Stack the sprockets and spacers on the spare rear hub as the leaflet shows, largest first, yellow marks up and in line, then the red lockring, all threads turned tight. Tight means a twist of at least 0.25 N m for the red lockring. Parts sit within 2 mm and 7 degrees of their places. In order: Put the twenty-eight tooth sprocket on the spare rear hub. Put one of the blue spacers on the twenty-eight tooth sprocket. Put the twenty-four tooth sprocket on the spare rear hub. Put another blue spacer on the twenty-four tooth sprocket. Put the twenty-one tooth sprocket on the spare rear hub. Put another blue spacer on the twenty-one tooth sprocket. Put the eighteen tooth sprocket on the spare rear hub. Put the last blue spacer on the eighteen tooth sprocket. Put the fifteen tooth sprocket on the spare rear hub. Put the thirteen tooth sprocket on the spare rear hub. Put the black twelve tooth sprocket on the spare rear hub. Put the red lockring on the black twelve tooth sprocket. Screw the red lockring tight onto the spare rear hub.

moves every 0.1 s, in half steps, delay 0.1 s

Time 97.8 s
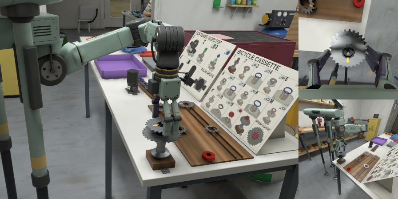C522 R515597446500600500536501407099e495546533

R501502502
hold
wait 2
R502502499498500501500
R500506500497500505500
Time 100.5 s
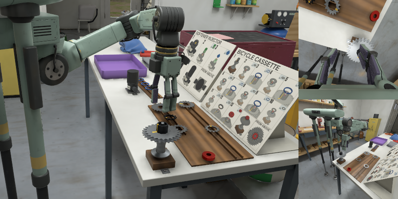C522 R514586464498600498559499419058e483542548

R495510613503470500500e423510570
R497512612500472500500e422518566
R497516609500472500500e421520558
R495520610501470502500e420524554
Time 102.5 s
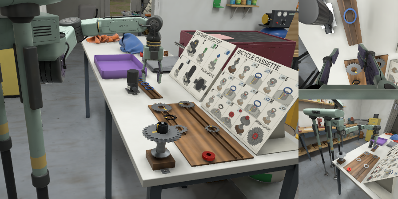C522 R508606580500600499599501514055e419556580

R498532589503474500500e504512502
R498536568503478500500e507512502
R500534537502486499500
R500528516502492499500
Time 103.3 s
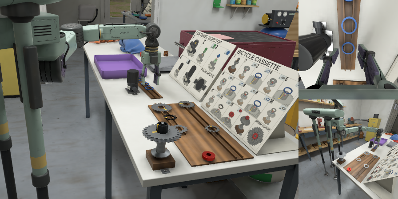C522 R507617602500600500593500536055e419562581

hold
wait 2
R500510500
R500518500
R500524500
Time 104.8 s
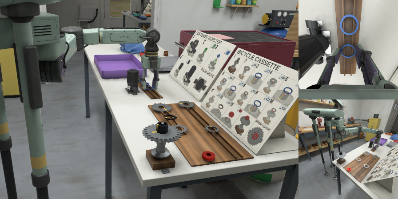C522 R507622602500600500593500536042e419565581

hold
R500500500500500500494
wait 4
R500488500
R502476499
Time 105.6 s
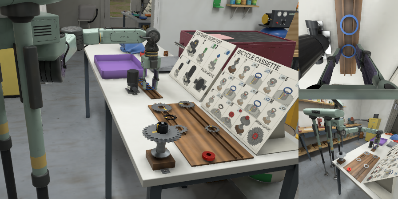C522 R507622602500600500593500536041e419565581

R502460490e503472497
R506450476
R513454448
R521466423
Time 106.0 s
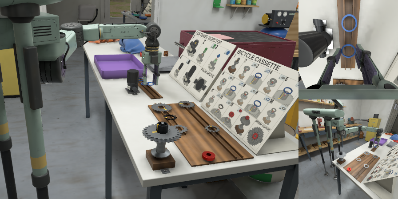C522 R508614600500600500593500536041e420560581

R519476406e510480496
R513478396e510478496
R506478394e510480496
R502478392
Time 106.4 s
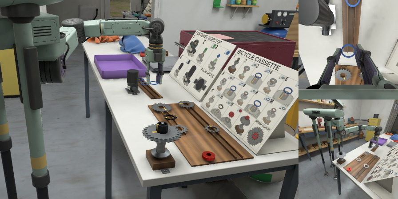C522 R512608581500600501593500536041e422556580

R502478392
R502478392
R500478391e530478492
R500478391e533472490
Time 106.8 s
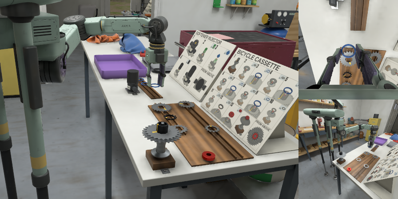C522 R512604559500600501593500536041e425553580

R503478394e542472487
R502478392e546474486
R502478392e549474484
R500480394e554474480
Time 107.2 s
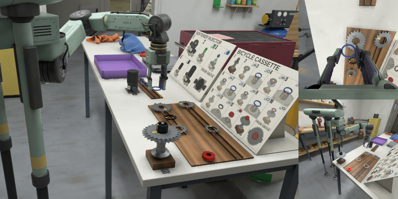C522 R513599536500600501593500536041e433546577

R502478392e558472476
R500478391e562468470
R502478392
R502478392e576490465
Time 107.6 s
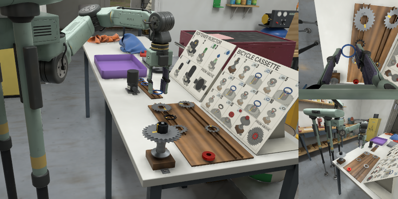C522 R513594513500600501593500536041e445540572

R501478395e582504463
R502480392e581496453
R503480394e576484444
R502480392e583500440
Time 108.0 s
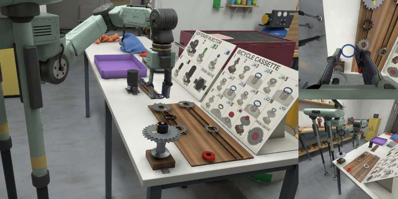C522 R513590493500600500593500536041e461538564

R502486392e582504436
R503490391
R504494393
R504500395e569510421
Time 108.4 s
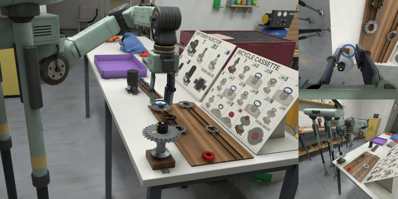C522 R514587468500600500593500536041e478536550

R503510410e563524429
R503520428
R502524456
R500524482
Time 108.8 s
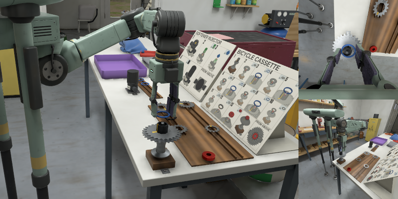C522 R515588448500600501593500536041e491538535

R500518497
R501510502
R500504500
R500504500
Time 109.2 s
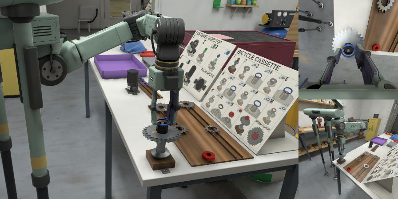C522 R515592446500600500593500536041e493540533

R500502500
hold
hold
R500502500
R500506500
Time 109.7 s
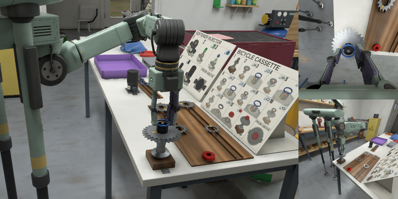C522 R515593446500600500593500536041e493540533

R500510500
R500514500
R500516500
R500518500
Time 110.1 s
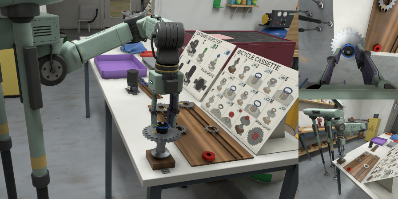C522 R515595446500600500593500536041e493541533

R500518500
R500516500
R500510500
R500506500500500500510
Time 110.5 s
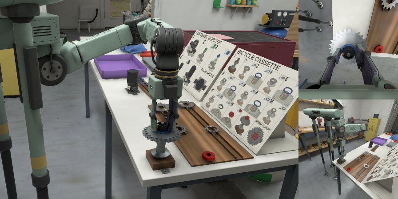C522 R515598446500600500593500536041e494543534

R500504500500500500509
hold
hold
hold
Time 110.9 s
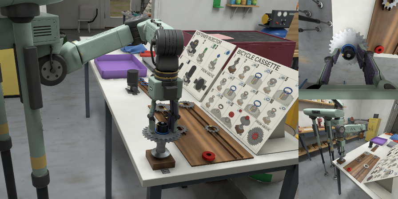C522 R515599446500600500593500536050e494544534

hold
R501488502e496486498
R501474502500498500540
R501454510500496500540
R501444523500496500540
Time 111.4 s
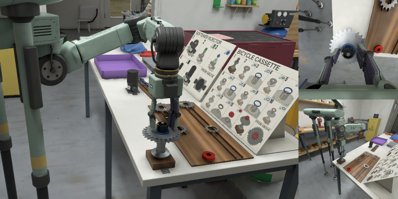C522 R515596446500600500593500536051e493542534

R504452550500494500540
R505464578500492500536
R506482601501492502500e445502574
R505496610501490502500e439508577
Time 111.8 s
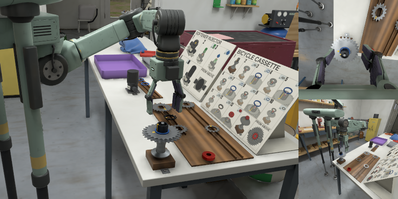C522 R515587454500600500592500540077e487539541

R508508613501490502500e437518576
R507516611500492500500e436526572
R507524608500492500500
R507530608503490500500
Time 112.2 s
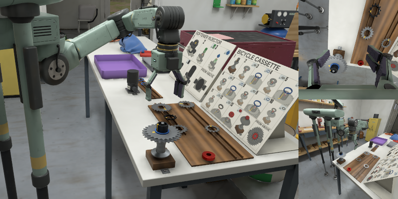C522 R517587479500600499589500546100e474543557

R507538608503490500500
R507542603502492499500e437534547
R506544601500492500500e439532540
R506544604501490502500e441532536
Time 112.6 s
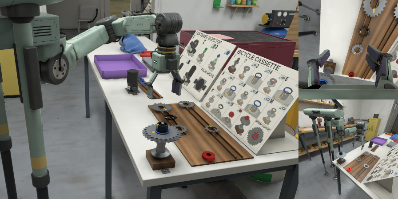C522 R518595502500600500585500552100e460551569

R507544605501490502500e438530533
R507544603502492499500
R507544603502492499500
R506544598502490499500
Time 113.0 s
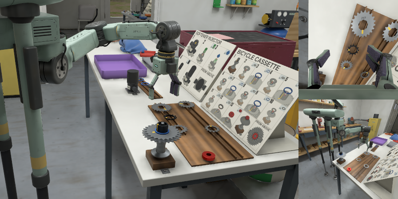C522 R519604524500600500582500557100e447558576

R506548585503490500500
R504550565
R502542536502496499500e481516506
R501532513
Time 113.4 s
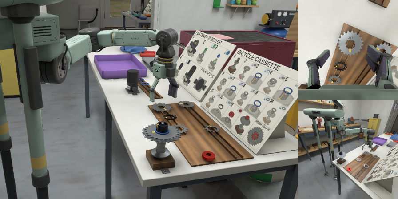C522 R520614542499600500578500562100e439565579

R500518503
R502508499
R502504499
hold
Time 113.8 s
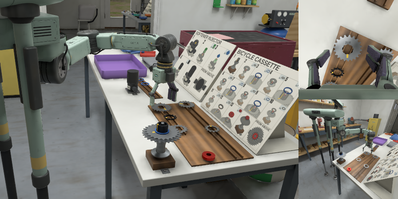C522 R520619544500600500578500563100e438567580

hold
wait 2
R497508500
R497518500
R497522500
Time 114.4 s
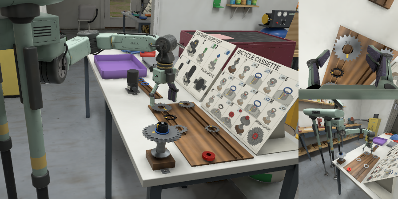C522 R520620544500600500578499563100e438567580

R500520500
R500514500
hold
hold
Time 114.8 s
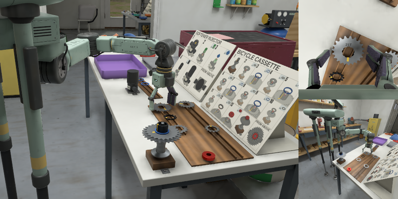C522 R520624543500600500578500563100e438570580

R500500500500500500479
hold
hold
hold
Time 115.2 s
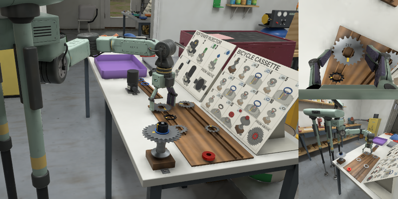C522 R520624543500600500578500563093e437570580

hold
hold
hold
R500500500500500500492
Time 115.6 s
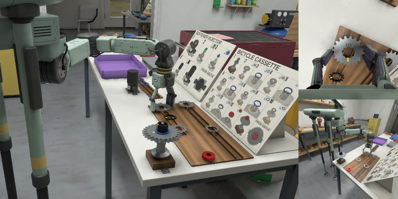C522 R520624543500600500578500563087e438570580

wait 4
R500490500
R500476497
R499458487500508500500
R499448474500520500500e510468496
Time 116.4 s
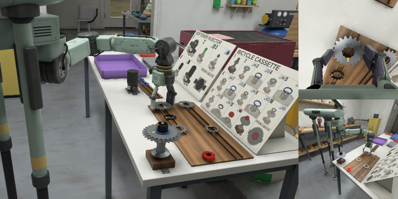C522 R520621543500600500578500563086e438569580

R497450457500530500500
R497456444500536503500
R496464437500538503500
R497468436500538500500
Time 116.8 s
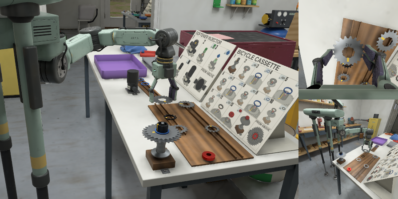C522 R520612535500600501588500547086e441563578

R496472435500538500500
R496472432498538501500
R496474432498538501500e534470484
R496474435500538500500e528448481
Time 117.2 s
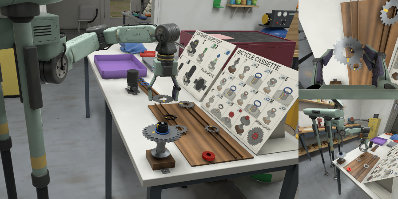C522 R519605521500600501598500521086e449561576

R496472435500538500500e530454479
R495472433498538501500e537476478
R497472433498538501500e541486477
R497472433499538498500e544490475
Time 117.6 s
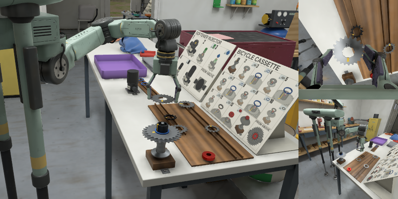C522 R518599505500600501599500489086e456552571

R495472433500538500500e544488472
R495474433500538500500e546488468
R497474433498538501500e546486465
R497476433498538501500
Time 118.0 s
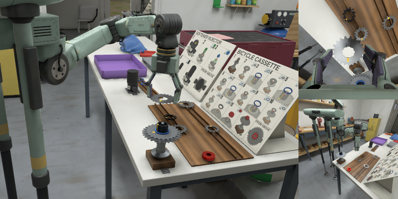C522 R517593491500600501592500461086e466550565

R496480432500538500500
R495484430500538500500
R496486429500538500500
R496490429500538500500
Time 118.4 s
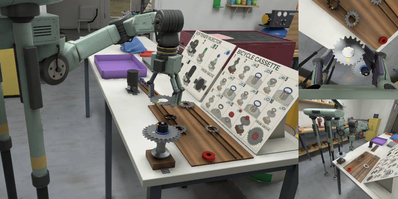C522 R516589477500600501578501437086e477548557

R495494427497538500500e544496451
R496498429497538500500e540496452
R496500429500538500500
R496504429500536500500
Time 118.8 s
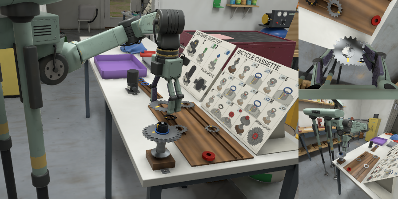C522 R516588461500600500557500418086e486547546

R495510430499534498500
R496516440499530498500
R499522459500522500500
R499522480498510501500
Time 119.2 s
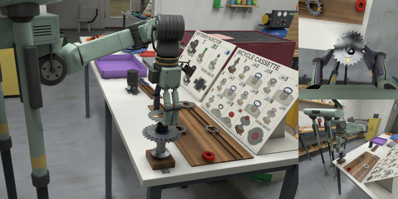C522 R515591448500600501536501407086e495548534

R500518494497504500500
R500510500e497500505
R500506500
hold
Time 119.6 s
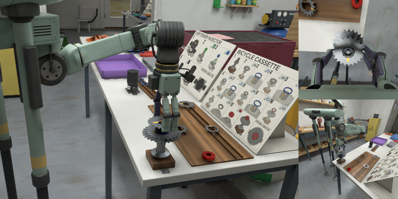C522 R515594446500600500533500406086e496550533

R500502500
hold
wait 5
R499502498
R499504498
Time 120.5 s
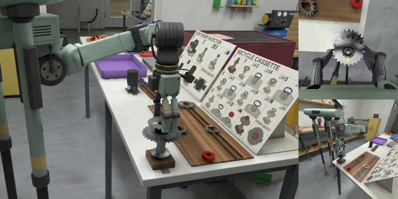C522 R515594446500600500533500406086e496550533

R499506498
R500504500
hold
R500502503
hold
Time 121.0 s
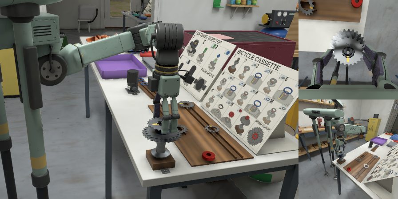C522 R515595446500600500533500406086e496550533

R500504503
hold
R503504500
hold
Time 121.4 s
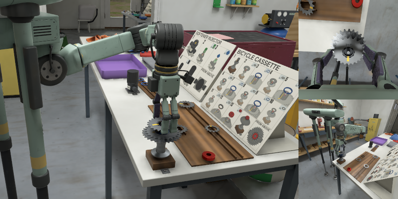C522 R515595446500600500533500406086e496551533

hold
hold
R500502500
hold
hold
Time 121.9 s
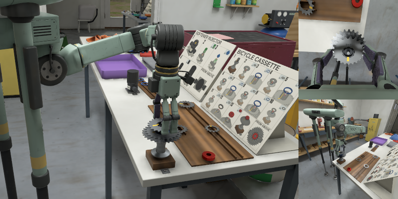C522 R515596446500600500533500406086e496551533

hold
R500502500499500508500
R500504500495500515500
R500508500495500512500
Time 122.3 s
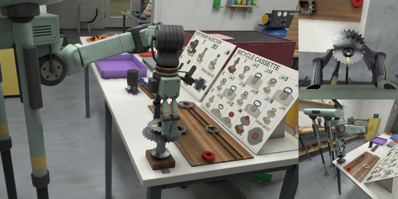C522 R515596446498600500533500406086e496552533

R500512500
R500514500
R500512500
R500510500
